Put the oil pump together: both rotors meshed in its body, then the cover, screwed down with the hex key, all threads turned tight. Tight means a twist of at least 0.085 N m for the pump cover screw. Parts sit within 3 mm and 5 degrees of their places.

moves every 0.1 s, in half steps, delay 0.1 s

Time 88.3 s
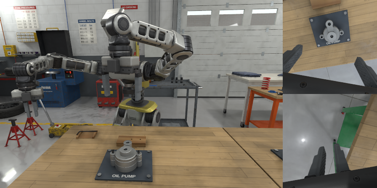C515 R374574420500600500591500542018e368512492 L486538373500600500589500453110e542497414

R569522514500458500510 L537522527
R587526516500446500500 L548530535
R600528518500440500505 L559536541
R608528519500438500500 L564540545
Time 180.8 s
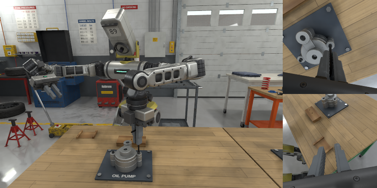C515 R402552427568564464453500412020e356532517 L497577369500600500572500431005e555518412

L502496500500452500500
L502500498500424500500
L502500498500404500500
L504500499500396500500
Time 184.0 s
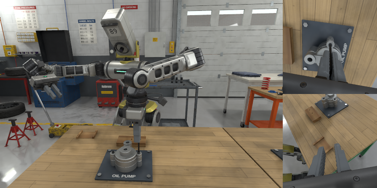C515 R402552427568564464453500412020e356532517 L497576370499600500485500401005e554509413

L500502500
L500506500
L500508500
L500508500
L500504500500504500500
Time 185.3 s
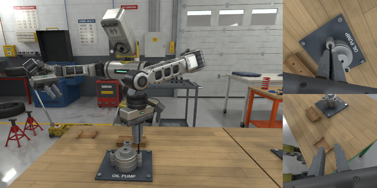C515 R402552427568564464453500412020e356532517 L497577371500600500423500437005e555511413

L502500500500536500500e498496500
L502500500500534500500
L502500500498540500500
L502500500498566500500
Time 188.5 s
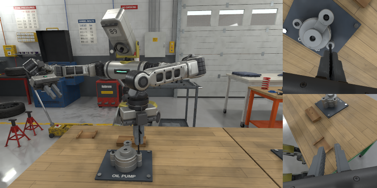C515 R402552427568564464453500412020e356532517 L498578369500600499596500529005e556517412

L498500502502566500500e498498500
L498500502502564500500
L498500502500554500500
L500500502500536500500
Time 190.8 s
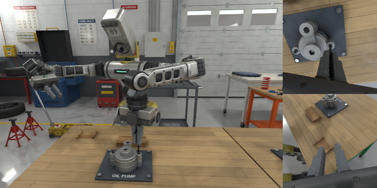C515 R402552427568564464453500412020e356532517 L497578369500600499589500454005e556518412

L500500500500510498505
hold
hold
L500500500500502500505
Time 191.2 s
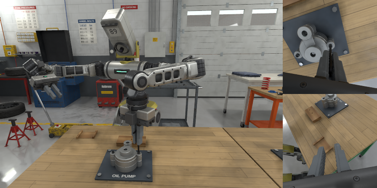C515 R402552427568564464453500412020e356532517 L497578369500600499583500445006e556518412

hold
hold
L500500500500482500490
L502500500500466500500
L500496500500476500500
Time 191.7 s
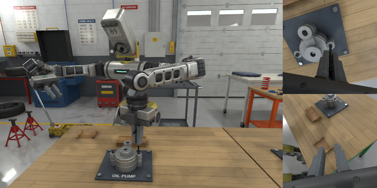C515 R402552427568564464453500412020e356532517 L497578369499600500584500446006e556518412

L500490500500492500500
L500488500
L500488500
hold
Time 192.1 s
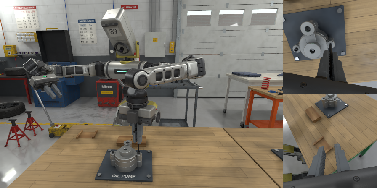C515 R402552427568564464453500412020e356532517 L498576369500600499591500459005e556518412

hold
hold
L500496500
R502498502 L500492502500498500500
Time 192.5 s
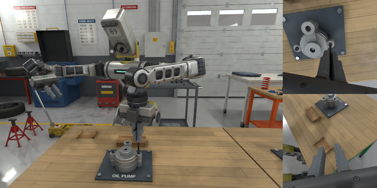C515 R402552427568564464453500412020e356532517 L498575369500600499591500459005e556517412

R501498504 L493486507500490500500
R501498504 L486482512500478500500
R503498506 L475476523500458500500e490478501
R505498509500500500503 L467474536500438500500
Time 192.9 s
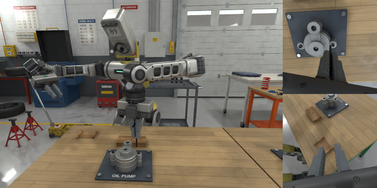C515 R402551428568564464453500412020e355532518 L495572371500600499596500471005e555516412

R505496511 L457476545500422500500
R507498511 L451480550502412500500
R507498511 L448484551502410500500
R508498513 L448488551502408502500e472476498
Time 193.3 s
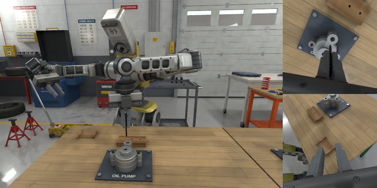C515 R404551430568564464453500412023e355531520 L485567381500600500595500531005e551512412

R508498515 L449492549502408502500
R510498518500500500503 L451496550502408502500
R511498520 L451498550502408502500
R511498520 L451498548504408503500
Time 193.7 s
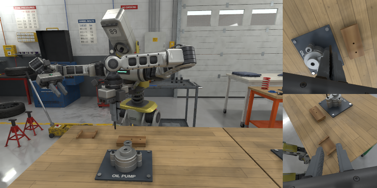C515 R406550434567564464453500412026e355531522 L474565392499600500554500584005e545507411

R511500520 L451498550506408503500e464478501
R511502520 L448498551506408503500e461474503
R509502519 L444496557510412503500e459480502
R509502519500500500503 L439494562515416508500e463484503
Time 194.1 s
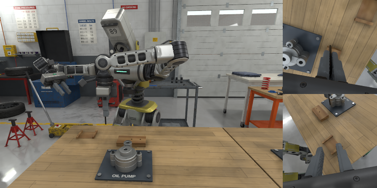C515 R408550439567564464453500412026e354531526 L462565403496600503487497599005e537502411

R510502518 L434490566519418511500e467488504
R508502515 L430486567522420513500e469486506
R506502513 L428486569524426517500e473486506
R507502511 L426486570526436520500e479490505
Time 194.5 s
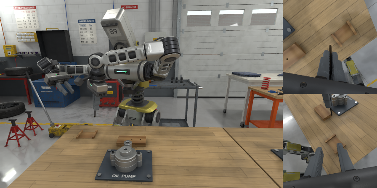C515 R410551442567564464453500412029e354531530 L447563417483598511434480572005e529499412

R507502509 L424484570529452526500e484500500
R505502509 L424482568528468534500e490508497
R503502506 L430484565525484536500
R503502505 L439484558521494535500
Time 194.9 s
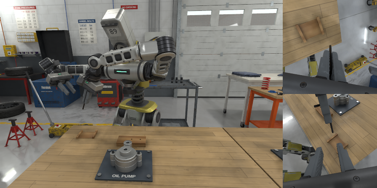C515 R411551444567564464453500412029e354531532 L430559432458588521423453542005e524498412

R502502502 L456488540516498529500
R502502502 L474492525510500518500
L488496511505502509500
hold
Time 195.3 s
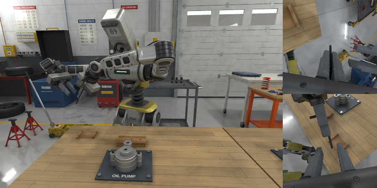C515 R411552445567564464453500412029e354531532 L422557440443577529432436535005e523502411

hold
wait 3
R498500500
hold
hold
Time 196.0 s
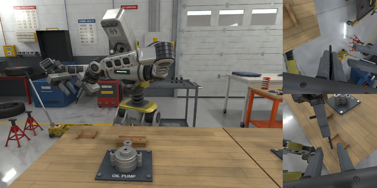C515 R411552445567564464453500412029e354531532 L422557440443576530433435536005e523503410

hold
R504504499
R509508495500500500496
R515514492
R522520489500500500493
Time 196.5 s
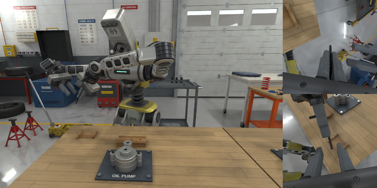C515 R412553444567564464453500412029e354532532 L422557440443576530433435536005e523503410

R524524485
R524524485
R522520489
R519516491
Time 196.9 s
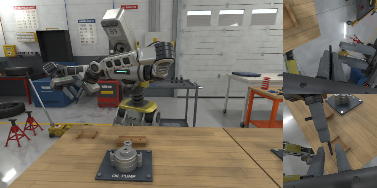C515 R417557442567565464453500412022e354533528 L422557440443576530433435536005e523503410

R513512494
R507508495
R504504499
hold
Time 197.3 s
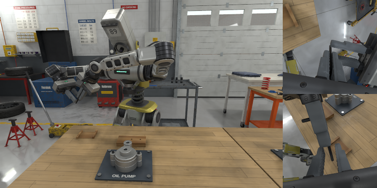C515 R420560440567564464453500412022e354534526 L422557440443576530433435536005e523503410

hold
hold
R498500500502500500477
hold
hold
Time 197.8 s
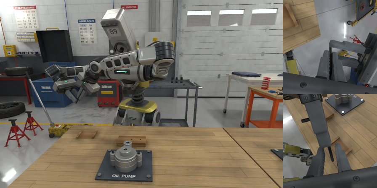C515 R420560440567565464453500412011e354534525 L422557440443576530433435536005e523503410

hold
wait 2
L500500500500498500515
hold
hold
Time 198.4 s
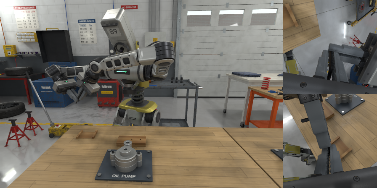C515 R420560440567565465453500412004e354534525 L422557440442576530432435535019e523503410

hold
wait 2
L504494499
L511486495
L519476491
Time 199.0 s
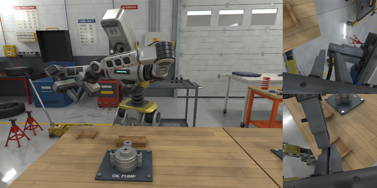C515 R420560440567565465453501412004e354534525 L422556440442576529432435535020e524503410

L526466485
L529460484
L528462486
L522472489
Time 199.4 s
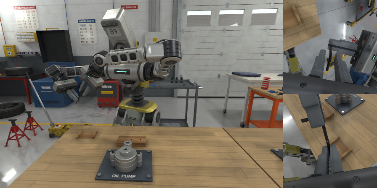C515 R420560440567565465453501412004e354534525 L428548437442576529432435535020e530502411

L513484492
L505492497
hold
hold
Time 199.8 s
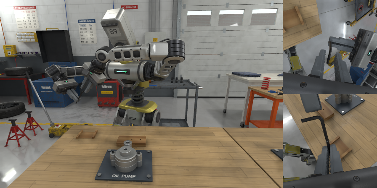C515 R420560440567565465453501412004e354534525 L431545436442576529432435535020e534501411

hold
R502504498501500504500 L506502497498500498500
R504510499506500513500 L513504494495500493500
R504516499513500524500 L524504489494500487500
R505522497518500533500 L532506484490500482500
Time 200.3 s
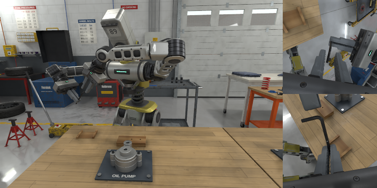C515 R420561440566567465453500412004e355534523 L432545435443577529431437536020e534501412

R507530495525504538500e511462435 L545508478487500476500e507490505
R509532495529510540500 L558512474486500472500e510474514
R509532495529524538500 L565512469484500470500
R511532495530540532500 L571510468484500470500
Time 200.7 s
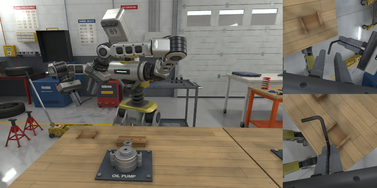C515 R422568439542588478450502414004e357526510 L442547431459589521421454541020e536497414

R511534493531554526500 L576510464484500471500
R513534492529566522500 L580512463485500474500
R515532492526574518500 L580510463487500474500
R515528492522578513500 L582508461489500476500
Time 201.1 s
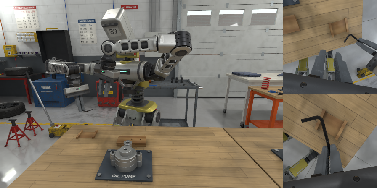C515 R425575438515598489420505440004e365520494 L459550423479597510414477545020e542493416

R517528494517580508500 L582508461489500480500e546500515
R517526492511584506500 L582506461490500484500
R517524492506588503500e522496475 L582502463494502487500
R517526492504590501500 L582502463495500491500
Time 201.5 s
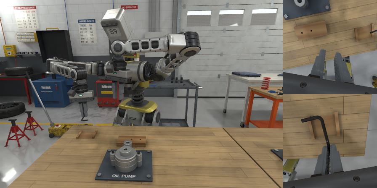C515 R428581436503600498400503498004e372519484 L477551415494600502411493546020e552494419

R518526490504590501500 L580502463497500494500
R518524490502590500500 L580504465499500496500
R516524490502590502500 L578508464498500498500
R517526492502590500500 L576512464498500498500e553534524
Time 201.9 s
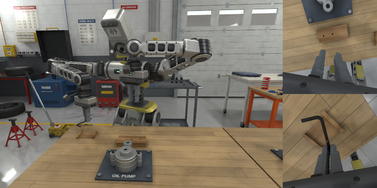C515 R432587434501600499421501561004e376520480 L495552407499600500411499546020e566501423

R517526492500586500500 L571516466e549532525
R515526492500580500500 L567518469
R513526494500566500500 L556518473
R509524495500548500500 L545516480500500498500
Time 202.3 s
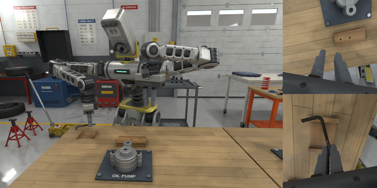C515 R436593432500600500474500597004e380522476 L511555400499600500411499546020e577510429

R505520497500526500500 L530510486
R502514498500510500500 L518506490
L507504495
hold
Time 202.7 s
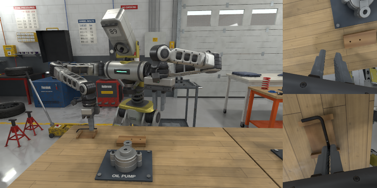C515 R437597432500600500498500600004e381524474 L519558397500600500411500546020e581514431

hold
R500500500 L500498500
R500502500
R500506500
R500508500
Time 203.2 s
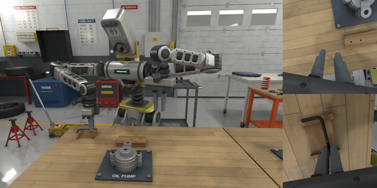C515 R437598432500600500498500600004e382524474 L519558396500600500411500546020e581514431

R500510500
R500510500
R500508500
R500508500
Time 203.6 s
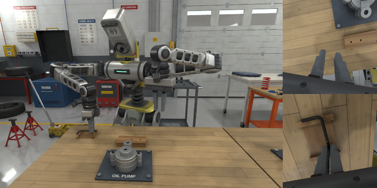C515 R437600432500600500498500600004e382526474 L519558396500600500411500546020e581514431

R500508500
hold
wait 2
R500500500500500500515
hold
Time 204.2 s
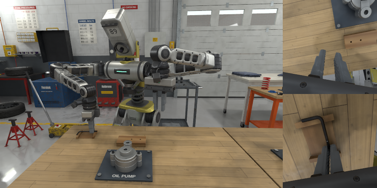C515 R437600432500600500498500600004e382526474 L519558396500600500411500546020e581514431

hold
hold
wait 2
R500492500
R502480500500500500507
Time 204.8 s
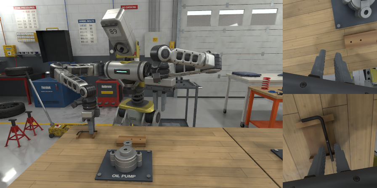C515 R437600432500600500498500600019e382526474 L519558396500600500411500546020e581514431

R502460500
R500444500500500500507
R498430500e499456508
R500422502500500500505
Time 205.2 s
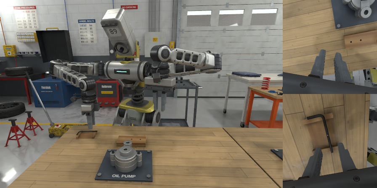C515 R437591432500600500498500600033e381522475 L519558396500600500411500546020e581514431

R500426500
R500438500
R500456500
R500474500
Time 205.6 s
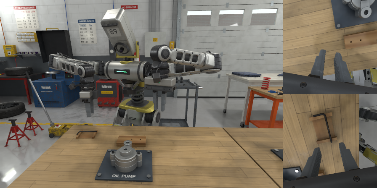C515 R437575432500600500498500600038e381513477 L519558396500600500411500546020e581515431

R500488500
R500498500500500500503
hold
hold
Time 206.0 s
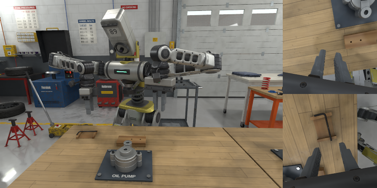C515 R437573432500600500498500600039e381511477 L519558396500600500411500546020e581515431

R500500500
hold
hold
hold
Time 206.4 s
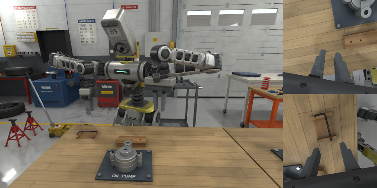C515 R437573432500600500498500600041e381512477 L519558396500600500411500546020e581515431

hold
hold
hold
hold
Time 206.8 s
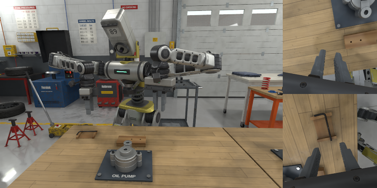C515 R437573432500600500498500600041e381512477 L519558396500600500411500546020e581515431

done
